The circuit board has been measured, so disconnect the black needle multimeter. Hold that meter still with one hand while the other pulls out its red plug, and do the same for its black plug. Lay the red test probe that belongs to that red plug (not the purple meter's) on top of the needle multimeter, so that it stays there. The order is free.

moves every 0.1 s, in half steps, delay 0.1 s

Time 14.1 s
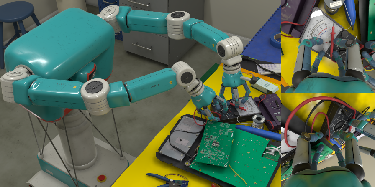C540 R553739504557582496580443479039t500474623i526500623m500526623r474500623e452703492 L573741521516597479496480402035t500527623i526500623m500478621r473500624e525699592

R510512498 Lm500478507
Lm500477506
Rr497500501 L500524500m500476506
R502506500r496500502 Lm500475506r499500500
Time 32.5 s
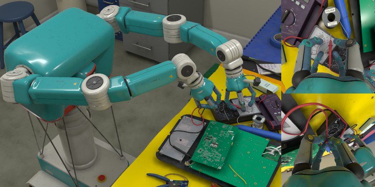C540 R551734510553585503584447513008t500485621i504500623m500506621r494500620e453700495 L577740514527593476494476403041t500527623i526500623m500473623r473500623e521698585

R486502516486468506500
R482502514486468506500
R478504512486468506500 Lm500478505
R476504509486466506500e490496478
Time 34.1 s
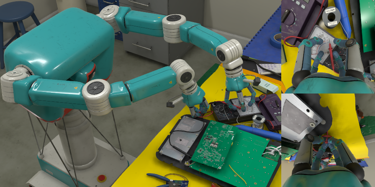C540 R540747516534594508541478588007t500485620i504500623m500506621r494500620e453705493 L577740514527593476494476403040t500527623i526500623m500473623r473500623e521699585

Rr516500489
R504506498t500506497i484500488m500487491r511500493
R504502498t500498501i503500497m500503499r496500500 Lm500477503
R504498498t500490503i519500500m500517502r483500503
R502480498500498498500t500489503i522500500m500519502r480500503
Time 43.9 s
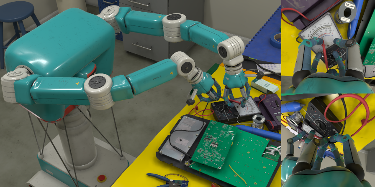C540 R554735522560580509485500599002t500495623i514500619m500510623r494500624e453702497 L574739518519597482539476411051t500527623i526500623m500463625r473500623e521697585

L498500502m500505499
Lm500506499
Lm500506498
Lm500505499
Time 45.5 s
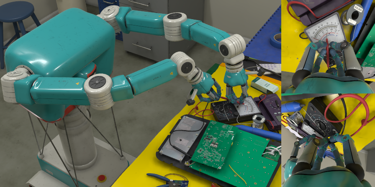C540 R554735522560580509485500599002t500495623i514500619m500510623r494500624e453702497 L575738521518597484549477416015t500514623i513500624m500485624r485500623e521696586

Lt500495500i493500499m500506499r506500500
Lt500495500i494500500m500506500r506500500
Lt500495500i499500500m500506500r504500500
Lt500494499i500500499m500501499r501500499
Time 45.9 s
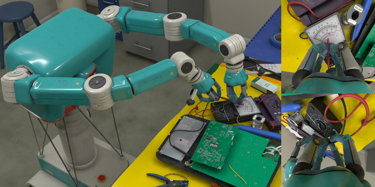C540 R554735522560580509485500599002t500495623i514500619m500510623r494500624e454702497 L575738521518597484549477416004t500509624i507500624m500491624r489500624e521696586

Lt500497498i494500497m500506497r506500497
Lt500497497i491500496m500507495r508500496
Lt500497497
hold
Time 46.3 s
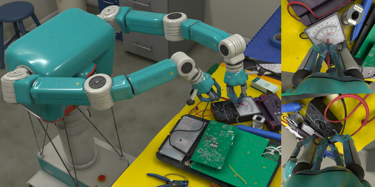C540 R554735522560580509485500599002t500495623i514500619m500510623r494500624e453702497 L575738521518597484549477416003t500507624i507500624m500491624r490500624e521696586

hold
hold
hold
Lt500497498i494500496
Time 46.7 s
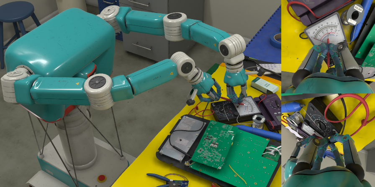C540 R554735522560580509485500599002t500495623i514500619m500510623r494500624e454702497 L575738521518597484549477416003t500507623i506500624m500491624r490500624e521696586

hold
Rt500510494i498500499m500485492r517500490 Li494500497
Rt500509495i499500500m500487493r515500491 L498502500i494500497
R496496502500498500500t500508496i501500501m500488494r514500492 L498504500
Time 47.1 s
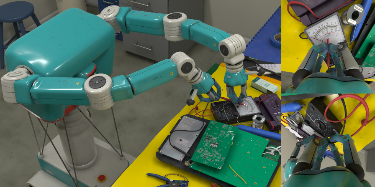C540 R554735522560580509485500599002t500495623i514500619m500510623r494500624e454702497 L575738521518597484549477416003t500507623i506500623m500491624r490500624e521696586

R488498506496490502500i501500501m500489495r513500493 L498506502
R480498512492482506500 L500506502t500498498
R472498519488474508500t500509495i499500500m500489494r514500492 Li495500497
R468498519484468510500i499500500m500491495r513500493 Li496500498
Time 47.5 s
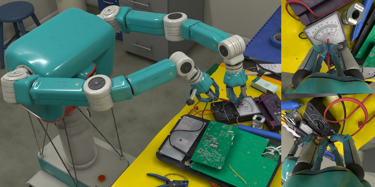C540 R552736523558581510478503598000t500494624i516500620m500508623r494500624e453702495 L575739521518597484549477416003t500508623i505500623m500491624r490500624e522697587

R468502517484466510500e498490492
R472502517484468510500
R474508515486468510500
R478518516486470510500 Lt500498499
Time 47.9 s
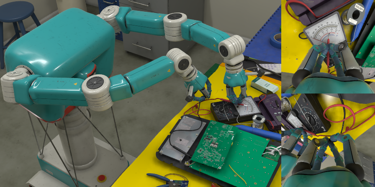C540 R545736527549586513456512589000t500494624i516500621m500507622r494500625e453700494 L575739521518597484549477416004t500508622i505500623m500491624r490500624e522697586

R484532510488474508500
R492542508490478508500 L500502502
R496542502492482506500r513500493 Li497500498
R498534502492486504500
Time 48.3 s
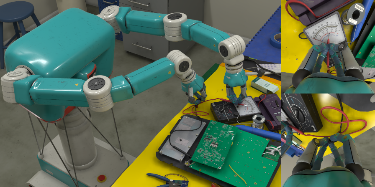C540 R542743529541590514438516577000t500494624i516500620m500507622r494500625e453703495 L575739521518597484549477416004t500508622i505500622m500491624r490500624e522697587

R498524500496490502500
R500516502498496502500m500491495r514500492 Lt500499499
Ri501500501
hold
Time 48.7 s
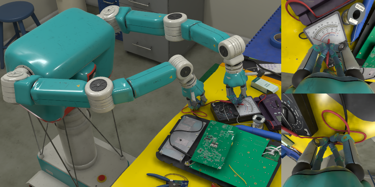C540 R542749529538592514432518571000t500494624i515500620m500507622r494500625e454705497 L575740521518597484549477416004t500508622i505500622m500491624r490500624e522697587

Li498500499
hold
R500498500m500492495r512500492 L500500500
R500496500t500502498i500500502m500498498r505500496
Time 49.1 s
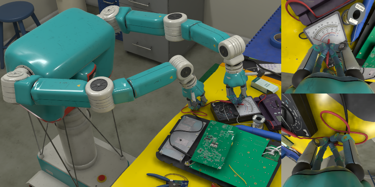C540 R542749530538592513432518571000t500494624i515500619m500507622r494500625e454705497 L575740521518597484549477416004t500509622i505500622m500491624r490500624e522697587

R500492500t500493499i502500503m500506500r494500498 Lt500499499
R500490500t500489500m500510501r489500499
R500484500t500489500i502500503
R498470500t500493500
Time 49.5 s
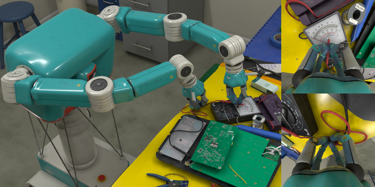C540 R542748529538592513432518571009t500489623i516500622m500511622r491500623e454705497 L575740521518597484549477416005t500509622i505500622m500491624r490500624e522697586

R498452500
R496436500m500501500
R490426500
R476422497e488456480
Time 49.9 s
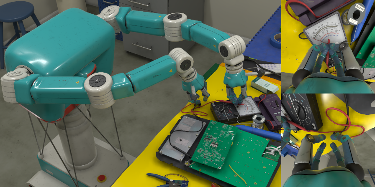C540 R541739529538592514432518571021t500482623i518500624m500517623r483500623e454700498 L575740521518597484549477416005t500509622i505500622m500491624r490500624e522697586

R460426497e479456458 Lt500499499
R440430495t500501500
R434440495
R444450495
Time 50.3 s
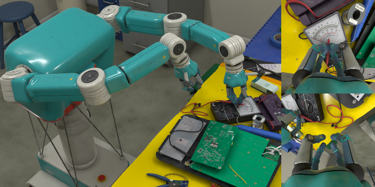C540 R533723529538591513432518571021t500482623i518500624m500517623r483500623e450691490 L575740521518597484549477416005t500509622i505500622m500491624r490500624e522697586

R460466499
R480482502
hold
hold
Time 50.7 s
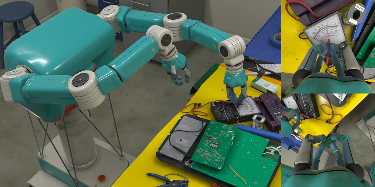C540 R524716528538591513432518571021t500483623i518500624m500517623r483500623e446688483 L575740521518597484549477416005t500509621i505500622m500491624r490500624e522697586

hold
R498498500
hold
hold
hold
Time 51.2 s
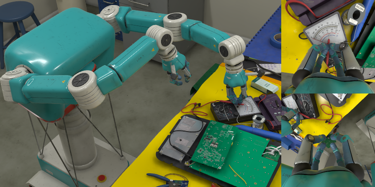C540 R524716528538591514432518571021t500483623i518500624m500517623r483500623e446688483 L575740521518597484549477416005t500509621i505500622m500491624r490500624e522697586

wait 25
Li499500500
hold
hold
hold
hold
hold
hold
hold
hold
hold
hold
hold
hold
hold
hold
hold
hold
hold
L498498502m500507497
L498494502t500504500i504500501m500502498r503500497
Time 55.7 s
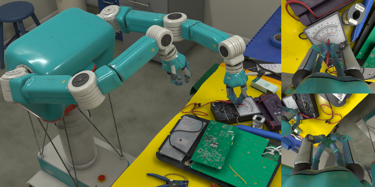C540 R524716528538592514432518571021t500483623i518500624m500517623r483500623e446688483 L575740521518597484549477416005t500509621i505500622m500491624r490500624e522697586

L500492500t500513501i515500502m500492499r493500498
L498490500t500519501i523500502m500485499r486500499
L498488500t500516501i522500501m500484500r484500500
L498484502i514500501
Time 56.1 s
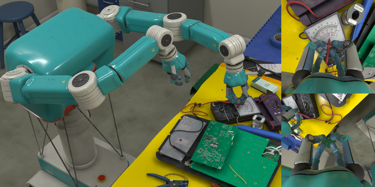C540 R524716528538592514432518571021t500483623i518500624m500517623r483500623e446688483 L575739521518597484549477416026t500523622i519500623m500483623r483500623e521697586

L496476502t500502500i506500500r494500500
L494466504i501500500m500498500
L490448510i499500500
L484432516t500499500
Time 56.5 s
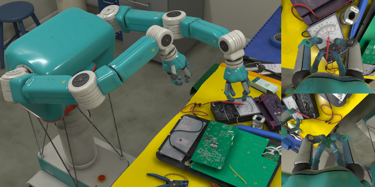C540 R524716528538592514432518571021t500483623i518500624m500517623r483500623e446688483 L574733521518597484549477416040t500528623i528500624m500474623r475500623e521694586

L471420527
L461418535t500499500
L455426543
L451436545t500498500i499500499
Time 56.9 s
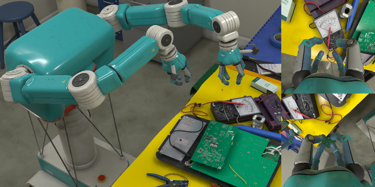C540 R524716528538592514432518571021t500483623i518500624m500517623r483500623e446688483 L568717527518597484549477416039t500527623i527500624m500474623r475500623e524686595

L455452541
L465468531t500499501i499500500
L480484518
hold
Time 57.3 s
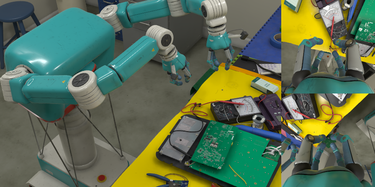C540 R524716528538592514432518571021t500483623i518500624m500517623r483500623e446688483 L560709535518597483549477416037t500526623i526500623m500474623r475500623e527682607

hold
hold
hold
L500496502500500498500
hold
